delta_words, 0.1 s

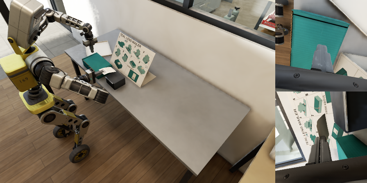R -271 875 990, 75 9 66, -7 100 -6, 0. L -387 860 1245, 0 100 0, 75 0 66, 0. Base. Camera 1791, 0 74 67, 100 0 0

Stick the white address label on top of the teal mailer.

R left 24 away 52 tipaway 0 open 1 L right 0 open 1 B500500500
